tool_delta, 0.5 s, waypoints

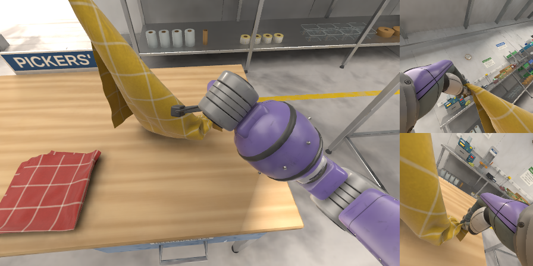R 39 365 354, 2 98 20, 7 -20 98, 0, tips 13 41 123, 22 47 125, 3 49 126, -13 47 122. L -219 90 374, 43 54 72, -28 84 -47, 0, tips 14 -44 125, 22 -51 126, 4 -47 125, -13 -47 122. Base. Head -5 52. Camera 1295, 0 79 62, 100 0 0

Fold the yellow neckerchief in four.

R494504496497500499501t507536479i497478487m502485491r500500500 L499500501499499499501t507457476i496527486m501512493r500500500 B500500500 E499500
